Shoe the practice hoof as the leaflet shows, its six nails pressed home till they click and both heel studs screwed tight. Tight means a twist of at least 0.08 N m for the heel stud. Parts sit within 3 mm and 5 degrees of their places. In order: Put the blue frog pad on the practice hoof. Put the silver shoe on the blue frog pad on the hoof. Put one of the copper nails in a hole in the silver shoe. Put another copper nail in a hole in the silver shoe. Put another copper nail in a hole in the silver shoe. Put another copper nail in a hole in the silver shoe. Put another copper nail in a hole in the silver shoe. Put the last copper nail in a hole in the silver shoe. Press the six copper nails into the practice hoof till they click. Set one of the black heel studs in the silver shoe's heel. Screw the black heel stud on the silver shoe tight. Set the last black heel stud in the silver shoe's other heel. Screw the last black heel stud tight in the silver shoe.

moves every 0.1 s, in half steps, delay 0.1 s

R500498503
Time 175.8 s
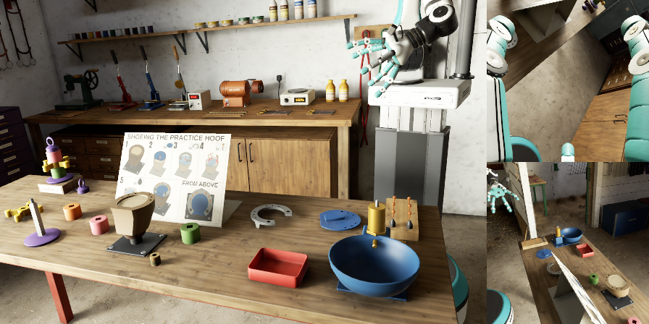C519 R590537562415550517525510596158t500410647i585472647m553573647r447573647l415472647e653450635

Ri502499499l498499499
Ri510497495l490497495
Ri519494489l481494489
Ri518494489l482494489
Ri516495489l484495489
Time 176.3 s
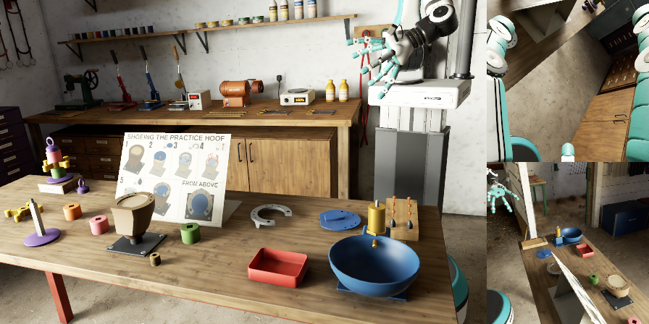C519 R590537562415550517525510596158t500410647i598468640m553573647r447573647l402468640e653450635

Ri511496491l489496491
Ri507498494l493498494
hold
hold
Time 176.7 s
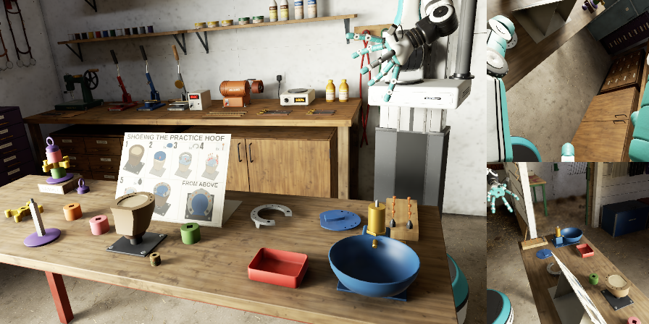C519 R590537562415550517525510596158t500410647i612464630m553573647r447573647l388464630e653450635

B501498501
B505494502
B510488504
B516482507
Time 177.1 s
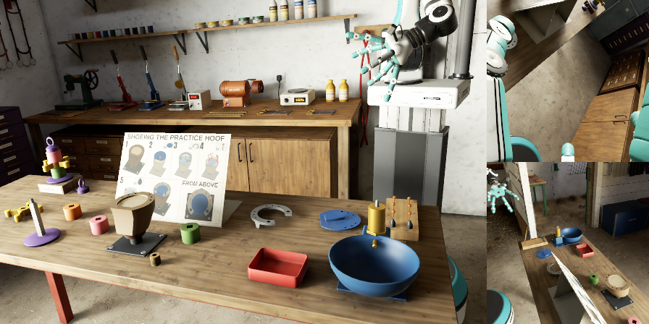C519 R589537561415549517525510596158t500410647i612464629m553573647r447573647l388464629e652450635

B521476509
B525471511
B529466513
B533462514
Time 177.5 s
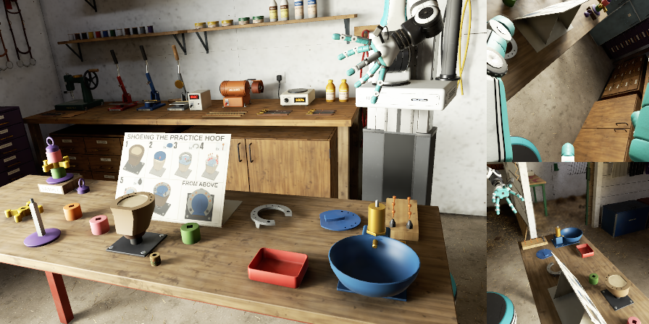C519 R577537558414550515522510597158t500410647i612464629m553573647r447573647l388464629e640450634

B537458516
B540454517
B543451518
B544450519
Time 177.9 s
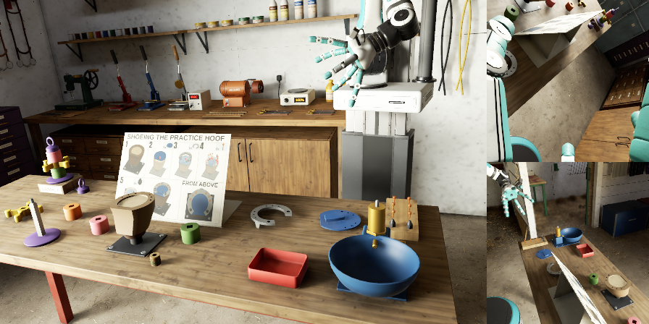C519 R557537552414550510517510598158t500410647i612464629m553573647r447573647l388464629e617450631

B546448520
B546447520
B547447520
B546447520
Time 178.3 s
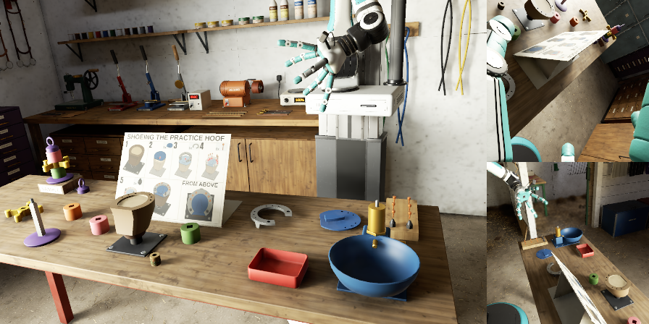C519 R533537543413550505511510599158t500410647i612464629m553573647r447573647l388464629e589450625

B546448520
B544450519
B542453518
B539455517
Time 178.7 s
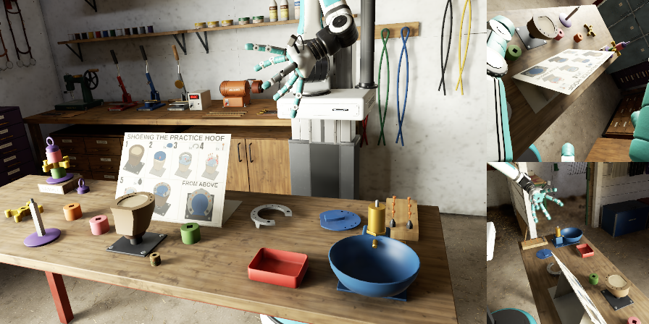C519 R510537532413550500506510599158t500410647i612464629m553573647r447573647l388464629e561450618

B536459516
B532463514
B528468512
B524472511
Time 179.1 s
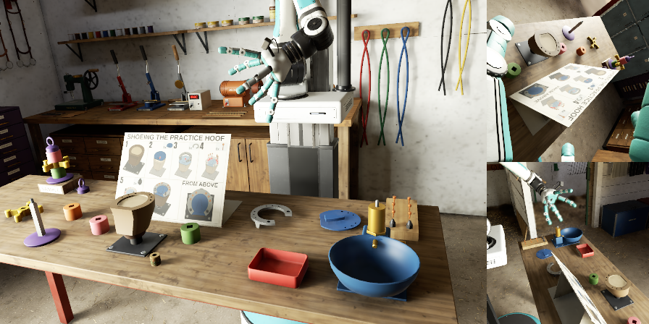C519 R493537523413550496501510600158t500410647i612464629m553573647r447573647l388464629e539450611

B519478509
B514483506
B509489504
hold
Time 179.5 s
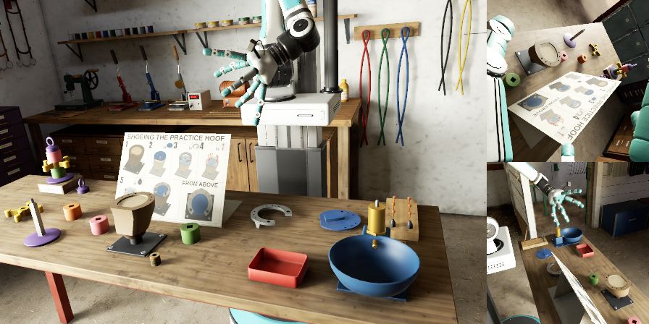C519 R485537518413550494499510600158t500410647i612464629m553573647r447573647l388464629e527450607

hold
hold
hold
hold
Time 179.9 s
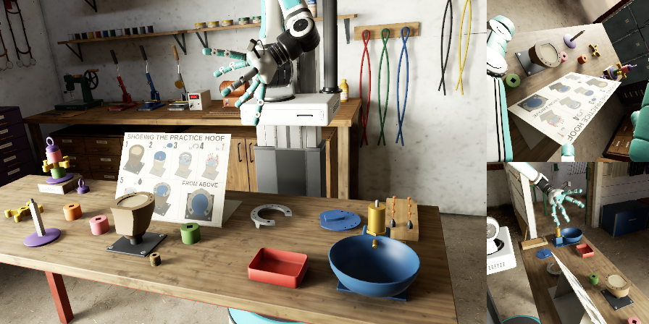C519 R485537518413550494498510600158t500410647i612464629m553573647r447573647l388464629e525450606

hold
hold
hold
R511518505493502490500t500501500m499499500r501499500
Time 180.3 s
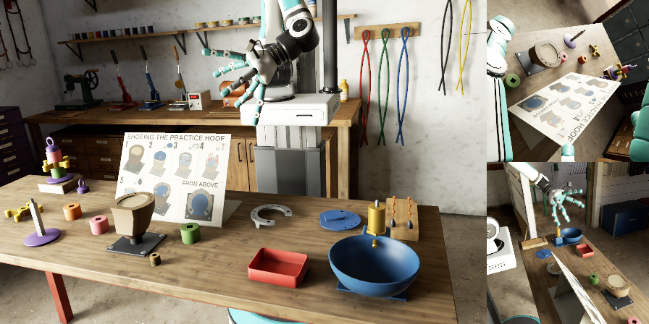C519 R485537518413550494498510600158t500410647i612464629m553573647r447573647l388464629e525450606

R525538507486506480500t500505500m497496500r503496500
R533548508483508476500t500508500m496494500r504494500
R537550508480510472500t500510500m495493500r505493500
R540548508481512470500t500510500m494492500r506492500
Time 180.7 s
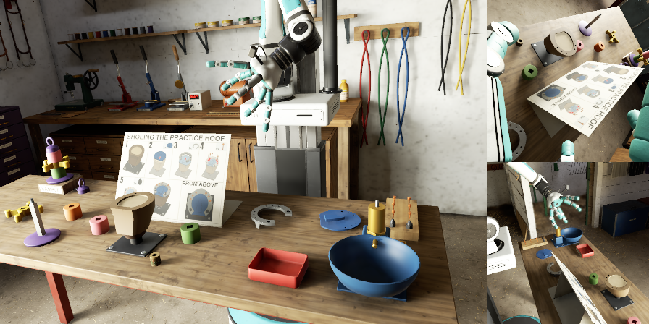C519 R491546519421561492505520598150t500417647i612464629m549567647r451567647l388464629e525450606

R540548508482512471500t500508500m494492500r506492500
R543546509482514471500t500506500m494491500r506491500
R545544507481516470500t500505500m494491500r506491500
R546540509481518470500t500505500m494491500r506491500
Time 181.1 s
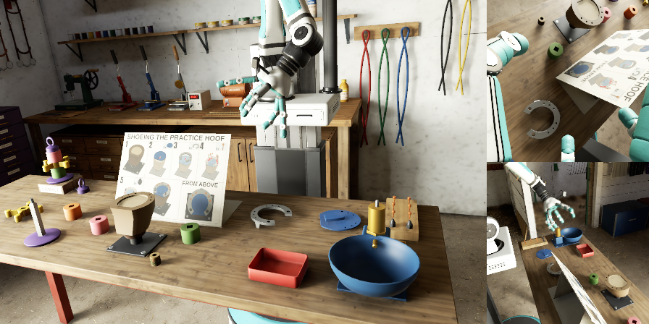C519 R501557520434575490521531593126t500427647i612464629m542557647r458557647l388464629e525450607

R547540508482518471500t500506500m494491500r507491500
R549538507482520471500t500507500m493491500r507491500
R552536507482522468500t500508500m493491500r507491500
R552534507482524468500t500508500m493491500r507491500
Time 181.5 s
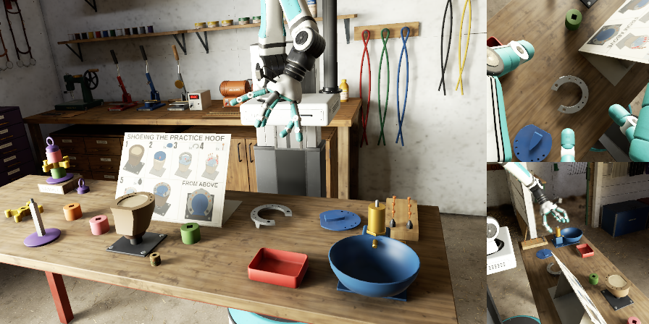C519 R512566521450586487541537583103t500435647i612464629m534546647r466546647l388464629e526450608

R552532507482526468500t500509500m493491500r507491500
R553530506482526468500t500508500m493491496r507491496
R555526505484528467500t500509500m493490492r507490492
R554524503487530468500t500509499m493491488r506491488
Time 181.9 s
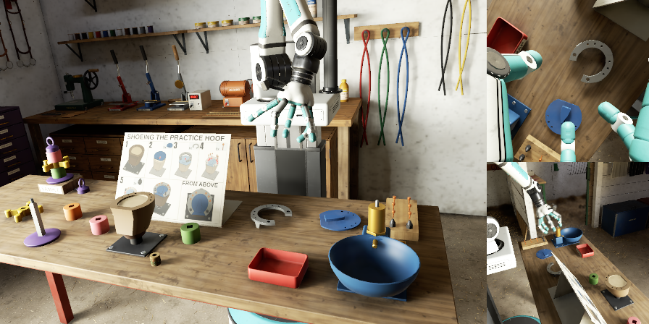C519 R525574522468593483565535568077t500446647i612464629m525535645r475535645l388464629e526450609

R552524500488532469500t500510498m497496494r502496494
R552524500488534469500t500511494m498497495r502497495
R550522498488536469500t500511491m499498496r502498496
R549520497491536470500t500510489
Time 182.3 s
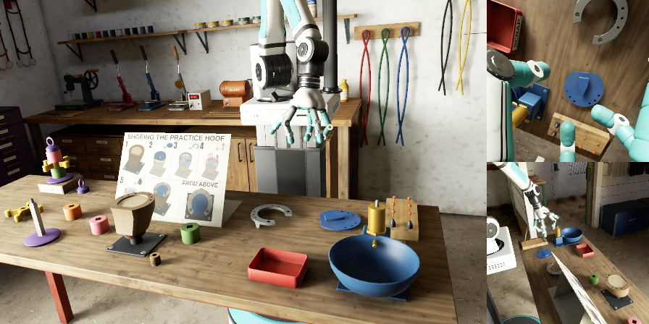C519 R538579522485597479586523545056t500459643i612464629m520527635r480527635l388464629e526450607

R548522495493538470500t500504494
R547528493497542472500t500503496
R545534490501542474500t500502500m499499500r500499500
R540542491508540480500t500502502i498501502m498497499r502497499l502501502
